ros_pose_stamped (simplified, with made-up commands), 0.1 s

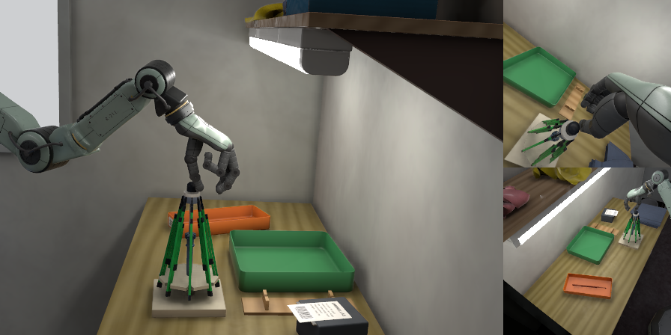R 564 579 292, 0 0 -100, 33 94 0, 26, tips 16 35 148, 31 80 150, 8 79 150, -13 51 69. Base. Camera 1746 112 634, -88 42 -23, 42 91 6
pose: {position: {x: 0.5635, y: 0.5789, z: 0.2923}, orientation: {x: 0.169, y: 0.986, z: 0.001, w: 0.002}}
gripper: {position: 0.0258}
thumb: {thumb_x: 0.0161, thumb_y: 0.0348, thumb_z: 0.1480}
index: {index_x: 0.0310, index_y: 0.0801, index_z: 0.1503}
middle: {middle_x: 0.0079, middle_y: 0.0795, middle_z: 0.1499}
ring: {ring_x: -0.0134, ring_y: 0.0511, ring_z: 0.0689}
base: {forward: 0.0000, left: 0.0000, turn_left: 0.000}

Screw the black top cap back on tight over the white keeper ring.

pose: {position: {x: 0.5599, y: 0.5743, z: 0.2914}, orientation: {x: 0.084, y: 0.996, z: 0.001, w: 0.002}}
gripper: {position: 0.0328}
thumb: {thumb_x: 0.0174, thumb_y: 0.0278, thumb_z: 0.1489}
index: {index_x: 0.0310, index_y: 0.0802, index_z: 0.1503}
middle: {middle_x: 0.0080, middle_y: 0.0794, middle_z: 0.1500}
ring: {ring_x: -0.0134, ring_y: 0.0507, ring_z: 0.0684}
